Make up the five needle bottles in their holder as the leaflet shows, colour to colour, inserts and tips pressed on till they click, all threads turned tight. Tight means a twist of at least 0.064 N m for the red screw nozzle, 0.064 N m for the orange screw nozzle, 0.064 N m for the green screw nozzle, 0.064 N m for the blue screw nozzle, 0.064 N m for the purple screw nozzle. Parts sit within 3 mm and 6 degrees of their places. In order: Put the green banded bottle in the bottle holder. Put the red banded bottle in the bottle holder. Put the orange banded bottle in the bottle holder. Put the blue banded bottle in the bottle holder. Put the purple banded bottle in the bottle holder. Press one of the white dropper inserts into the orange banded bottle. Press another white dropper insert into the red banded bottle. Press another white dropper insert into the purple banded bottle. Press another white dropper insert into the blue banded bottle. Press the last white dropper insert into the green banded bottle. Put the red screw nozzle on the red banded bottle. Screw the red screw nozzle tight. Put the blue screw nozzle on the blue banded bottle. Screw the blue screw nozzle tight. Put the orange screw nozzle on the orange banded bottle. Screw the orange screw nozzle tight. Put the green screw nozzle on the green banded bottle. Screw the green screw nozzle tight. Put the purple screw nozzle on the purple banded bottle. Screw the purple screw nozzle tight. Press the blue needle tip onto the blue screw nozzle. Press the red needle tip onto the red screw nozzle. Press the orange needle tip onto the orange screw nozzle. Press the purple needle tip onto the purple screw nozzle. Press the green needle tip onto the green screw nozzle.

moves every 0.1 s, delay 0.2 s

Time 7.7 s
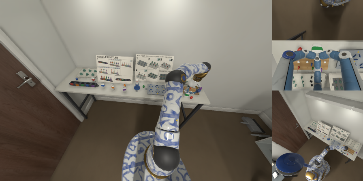C547 R614644385500600500419500559009t500486632i510506632m490506632e549571339

B512512500
B516516500
R500500500 B521520500
B525525499
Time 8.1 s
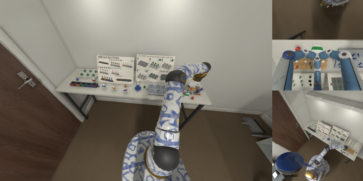C547 R614644385500600500419500559009t500486632i510506632m490506632e549572339

B529529499
B533532500
B536535500
B539538499
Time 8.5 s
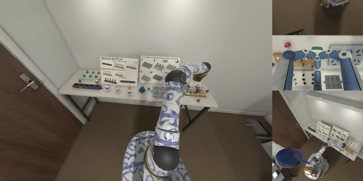C547 R614644385500600500419500559009t500486632i510506632m490506632e549572340

B541541499
B543543499
B545544500
B546544500
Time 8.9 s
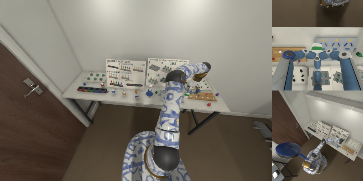C547 R614644385500600500419500559009t500486632i510506632m490506632e549572339

B546545499
B545545499
B544544499
Ri489491490 B543542500
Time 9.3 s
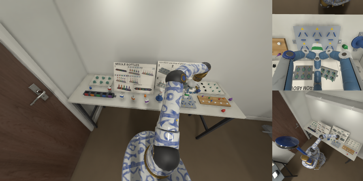C547 R614644385500600500419500559009t500486632i510506632m490506632e549572339

B542541500
B539539499
B536536499
B533532500
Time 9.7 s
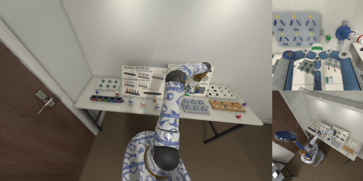C547 R614644385500600500419500559009t500486632i511506632m490506632e549572339

B530528500
B526525499
B521521499
B517517500
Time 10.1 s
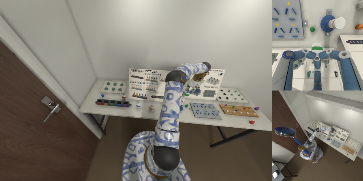C547 R614644385500600500419500559009t500486632i511506632m490506632e549572339

B512512500
B507507500
hold
hold
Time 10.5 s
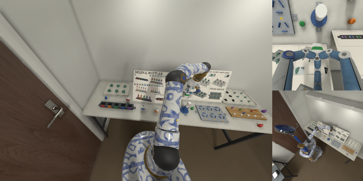C547 R614644385500600500419500559009t500486632i511506632m490506632e549572339

R500498500
R497490499
R493482496
R481476490
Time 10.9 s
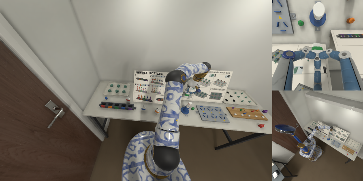C547 R614644385500600500419500559009t500486632i511506632m490506632e549571339

R468475485
R458480480e459470482
R452486477499499500500
R449491479t500509494i489491491m511492492
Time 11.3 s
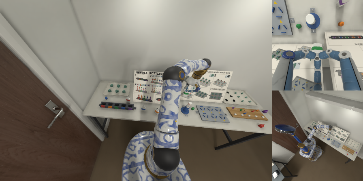C547 R606635381500600501419499559009t500486632i511506632m490506632e541562335

R447494482e461477472
R446497486499500500500e463482473
R445499489e466485473
R444501494498500500500e470490475
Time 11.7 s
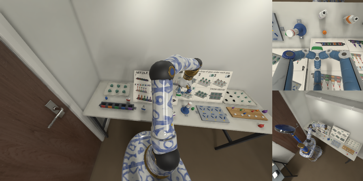C547 R581631371500600501419499558009t500486632i511505632m490506632e518548320

R444503498e472493477
R444505500499499500500e474496480
R444505500e475498481
R445506500e477500482
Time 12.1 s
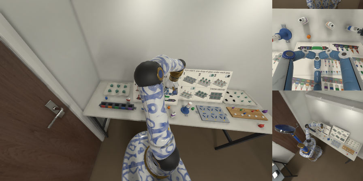C547 R559632369500600500419500558009t500486632i511505632m490506632e508544312

R445506501e478501484
R445506501e479503485
R445506501e479504486
R445506501e479505487
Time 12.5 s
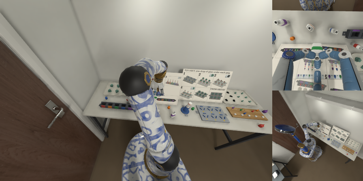C547 R534634369500600500418500558009t500486632i511505632m490506632e497544303

R445506500e480507489
R445506501e480509490
R445506501500499500500e480510492
R445507501e481511493
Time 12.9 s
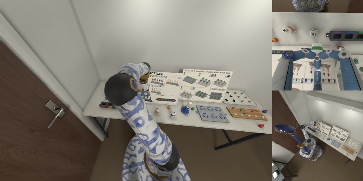C547 R510637370500600500418500558009t500486632i511505632m490506632e487547298

R446507501e481513495
R446507501e481515496
R446507501e482516498
R451508502e484516500
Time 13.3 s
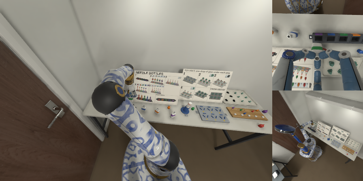C547 R485640371501600500418501557009t500486632i511505632m490506632e478552294

R459509502e486515502
R470510501e489513503
R482511500
R492507501
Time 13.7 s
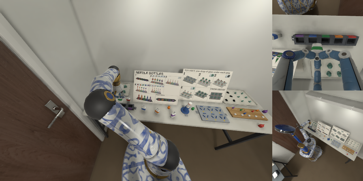C547 R461644372501600500418501557009t500486632i511505632m490506632e469561294

hold
R500500500500499501500
hold
hold
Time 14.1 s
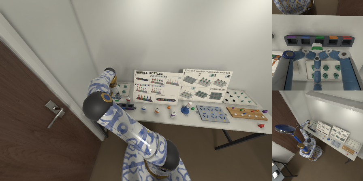C547 R458646372500600500418500557009t500486632i511505632m490506632e468562295

R497506500500499501500m510491491
R494512499500498501500
R496517499
R498519499
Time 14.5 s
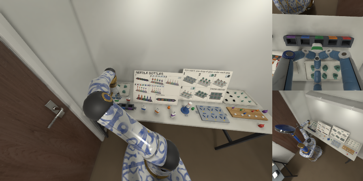C547 R457647372499600500417499556009t500486632i511505632m490505632e468563295

R500519500
R501519500e494509503
R501515500
R500510500t500507495i492494494m508495494
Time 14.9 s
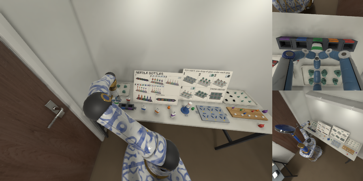C547 R456655372499600500416499555009t500486632i511505632m489505632e466565297

R500505500t500503498i497498498m503498498
Rt500499500i501500500m499500500
Ri501501500m499500500
Rt500498500i502501500m498501500
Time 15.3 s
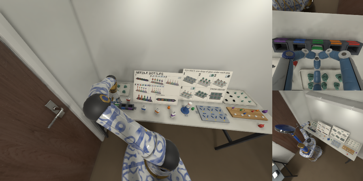C547 R456660372499600500416499555009t500486632i511505632m489505632e465568297

Rt500498500i502501500m498501500
Rt500495500i505503500m495503500
Rm495503500
Rt500499500m497503500
hold
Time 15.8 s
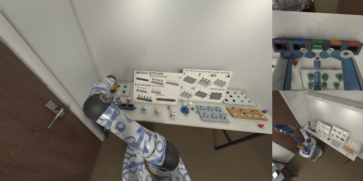C547 R456660372499600500416499555019t500481632i515508632m485507632e465568297

Ri500501500
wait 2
R501492500t500497500i502501500m498502500
R504485501500502500500
R514484507500507500500i502501500
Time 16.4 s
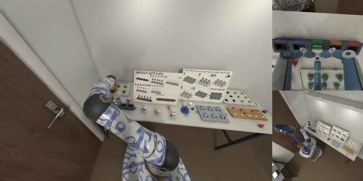C547 R456660372499600500416499555022t500481632i517510632m483509632e465568297

R525487514499512499500
R533491519499515499500m499500500e506501514
R537494520500517500500e506504516
R535498519500516500500
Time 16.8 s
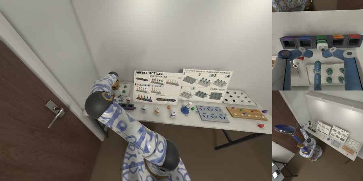C547 R462654375499600500422500563027t500478632i519511632m482511633e468565299

R532500517500514499500
R523504513500511499500
R515506508500508500500
R507504504
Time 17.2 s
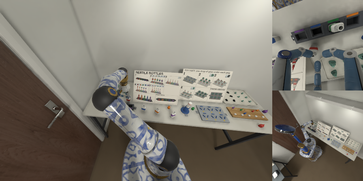C547 R477653383500600500440500580028t500478632i519511632m481511633e471567306

hold
hold
hold
hold
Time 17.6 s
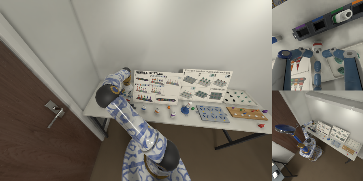C547 R481654385499600500446500584028t500478632i519511632m481511633e472568309

R500508499500496499500
R500516499500493499500
R501516500500495500500
R501513499
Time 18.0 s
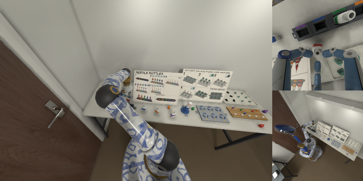C547 R481657385500600499442501581028t500478632i519511632m481511633e471568310

R500508499
Re497503499
hold
Rt500503500i498499500m502499500
